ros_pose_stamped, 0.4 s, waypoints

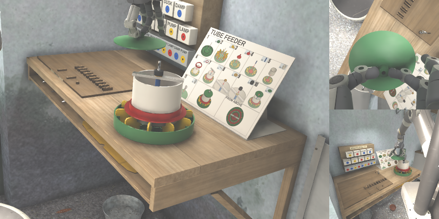R 630 107 1115, 2 5 -100, 43 90 5, 18, tips 0 -23 157, 30 94 176, 0 18 159, -30 94 176. Camera 703 -1223 1433, 2 92 -40, 100 2 10
pose: {position: {x: 0.6300, y: 0.1070, z: 1.1145}, orientation: {x: 0.220, y: 0.975, z: 0.026, w: 0.004}}
gripper: {position: 0.0176}
thumb: {thumb_x: 0.0000, thumb_y: -0.0226, thumb_z: 0.1571}
index: {index_x: 0.0303, index_y: 0.0942, index_z: 0.1759}
middle: {middle_x: 0.0000, middle_y: 0.0184, middle_z: 0.1591}
ring: {ring_x: -0.0303, ring_y: 0.0944, ring_z: 0.1764}

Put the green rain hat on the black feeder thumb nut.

pose: {position: {x: 0.6904, y: 0.0178, z: 1.1078}, orientation: {x: -0.037, y: 0.999, z: 0.024, w: 0.002}}
gripper: {position: 0.0029}
thumb: {thumb_x: 0.0000, thumb_y: -0.0144, thumb_z: 0.1533}
index: {index_x: 0.0303, index_y: 0.0943, index_z: 0.1758}
middle: {middle_x: 0.0000, middle_y: 0.0055, middle_z: 0.1530}
ring: {ring_x: -0.0303, ring_y: 0.0945, ring_z: 0.1763}
